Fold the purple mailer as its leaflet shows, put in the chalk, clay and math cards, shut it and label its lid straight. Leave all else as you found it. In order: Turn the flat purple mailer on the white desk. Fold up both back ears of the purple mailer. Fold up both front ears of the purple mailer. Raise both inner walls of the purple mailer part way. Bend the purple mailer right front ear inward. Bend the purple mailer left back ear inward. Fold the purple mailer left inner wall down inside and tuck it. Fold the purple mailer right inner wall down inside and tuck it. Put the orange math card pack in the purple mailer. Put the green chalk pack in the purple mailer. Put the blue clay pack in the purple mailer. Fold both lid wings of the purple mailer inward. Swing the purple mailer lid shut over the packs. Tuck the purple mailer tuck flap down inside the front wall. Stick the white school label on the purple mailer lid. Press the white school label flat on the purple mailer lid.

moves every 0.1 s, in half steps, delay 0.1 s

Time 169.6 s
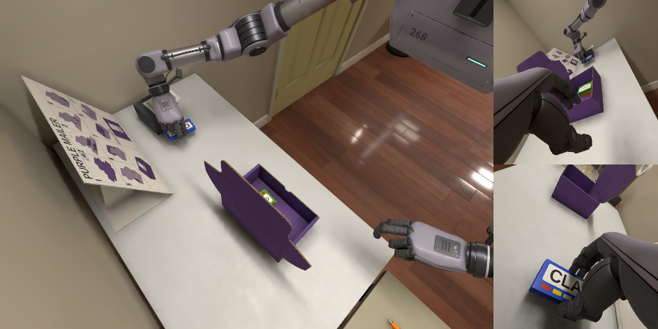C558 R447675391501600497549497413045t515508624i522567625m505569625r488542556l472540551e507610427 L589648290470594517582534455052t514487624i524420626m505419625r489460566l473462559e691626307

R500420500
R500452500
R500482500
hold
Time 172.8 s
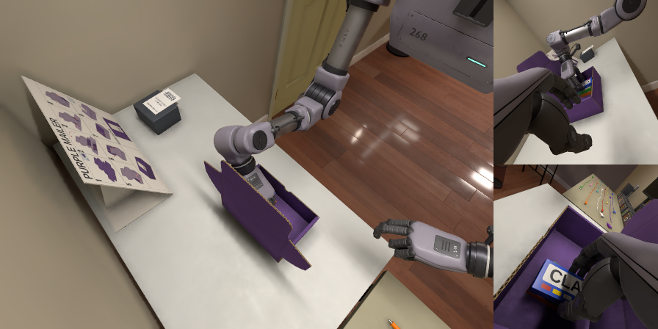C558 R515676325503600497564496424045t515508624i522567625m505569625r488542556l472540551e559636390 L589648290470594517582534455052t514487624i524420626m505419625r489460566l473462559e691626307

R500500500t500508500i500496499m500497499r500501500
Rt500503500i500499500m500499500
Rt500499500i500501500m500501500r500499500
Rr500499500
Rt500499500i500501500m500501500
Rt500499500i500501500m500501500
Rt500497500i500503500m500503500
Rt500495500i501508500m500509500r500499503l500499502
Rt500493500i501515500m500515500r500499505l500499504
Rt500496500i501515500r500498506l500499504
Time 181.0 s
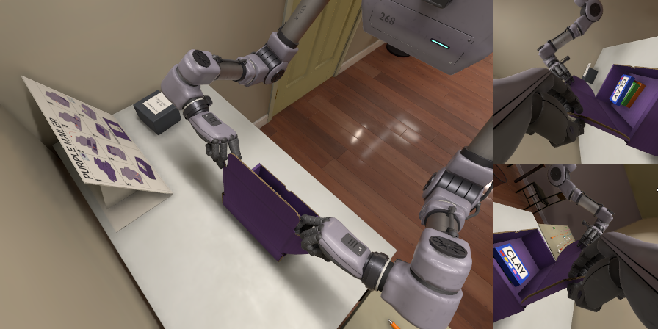C558 R490640333508580441582461458007t515539620i521557622m505567623r489540561l473538556e521631421 L535640286441580510538539416009t515461620i521442622m505432623r489460561l473462556e623633314

R507504508501502497500t503514495i500495499m500485495l500500498 L508504506t502487496i500504499m500516495l500500498
R508504510501502497500t503514495m500484495r500501497l500501498 L509504508501498497500t502485495i500504500m500517495r500499497l500499498
R510504509502502499500t503516494i500495499m500483494l500501498 L510502509t503484494i500505499m500518494l500499498
R511504509502504499500i500495499l500501498 L508502512500496500500t503484494i500505499m500518493l500499498
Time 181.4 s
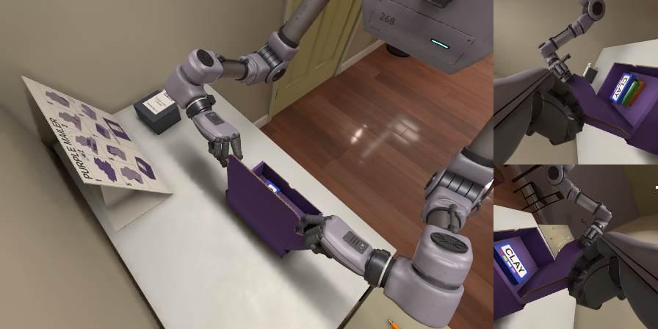C558 R491641335508580441581460457003t514540621i521553621m505565624r488541558l473538554e522632424 L537641288442581510540539417004t514460621i521447622m505435625r488459558l473462553e625633315

R513506508t504517493i500494499m500482493r500501499l500501498 L509504514t504482493i500506498m500518493r500499499
R518506509500506500500t504518493 L508508518500494500500l500499499
R523508505500508500500i499494498m500483493r500501499l500501499 L505508521500492500500t504481492i500506498m500517493r500498499
R527510504500508500500t505519492i499493497r500501499 L503508527500492500500l500499499
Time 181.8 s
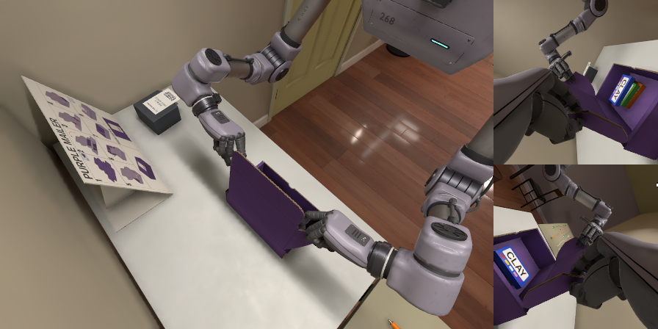C558 R494641336506581441580461454000t514541621i521552623m505561624r488542556l472539551e525634426 L538641291442581508543539418001t514459621i521448622m505438624r488458556l472461551e628635318

R528510501500510500500i499491497 L501508529500488500500i499508497
R532508493496518501500 L494508532499482503500
R532508489495524504500i499489495m500489495 L489506531498478505500t503481492i499510496m500511495
R523506492499516503500t503518492i499488494m500492496 L493504522499484503500i499511495m500508496
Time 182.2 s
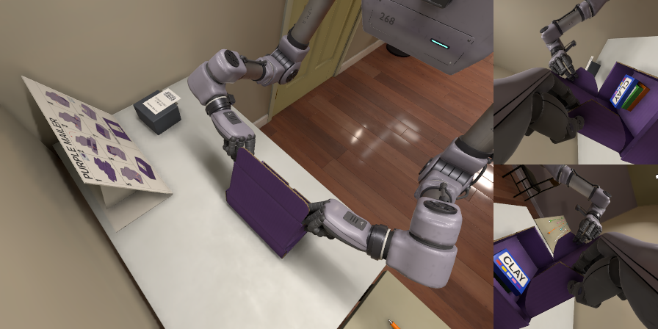C558 R500642336498580440575461446000t515542621i521554624m505555622r488543556l472540551e533637429 L538642297440580501551538423000t516458621i521446623m505444622r488457556l472460551e630638328

hold
Ri499486493m500495498 Li499514494m500505498
hold
Lt501482492i499514493
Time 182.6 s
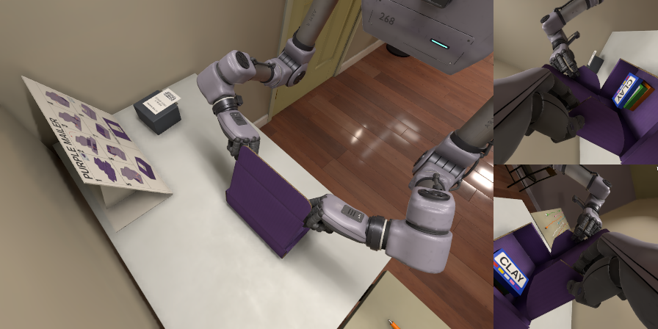C558 R501643335494580440572462443000t516541621i521554624m505554622r488543556l472540551e540639428 L537642298440580497555538425000t516458621i521445624m505445622r488457556l472460551e629640334

R508504499497496499500t501517493i499487494m500496498 L500504506499504504500t500484493m500504498
R515506501494488500500t501515494m500497499 L504504511500512506500t500486495i499513494m500503499
R522512509487486505500i499488494m500498499 L513510519496514512500
R526522514479490513500t500514495m500499500 L518520521486510522500t499487495m500502500
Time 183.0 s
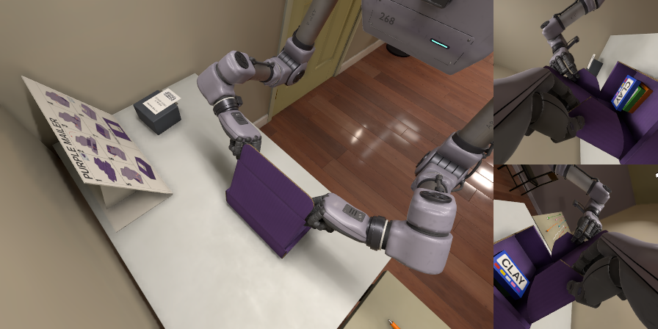C558 R503643336496578437575461447000t516541622i521555624m505553622r488543556l472540551e539639429 L538643299437578499550539423000t516459622i521445624m505446622r488457556l472460551e630640333

R530530521473494520500 L524528526479506526500m500501500
R530532521472494522500t500513495 L524530526478506529500
R525532519472494522500 L522532522477506531500t499488495m500501499
R523534518472494522500m500499499 L522532520476506529500
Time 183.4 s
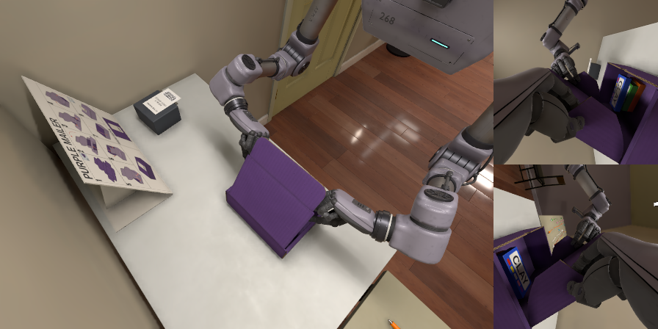C558 R507648341488563424583465457000t515540622i521555624m505554623r488543556l472540551e545639441 L543648304423564491539535415000t516459622i521445624m505446623r488457556l472460551e642641339

R521538518472494524500 L520536516478506529500
R517540518472492524500 L519538513478506529500
R513542514472494524500t500512496m500499500 L518540511476506527500
R513546513473496526500 L515544512474504528500t499489497m500501500
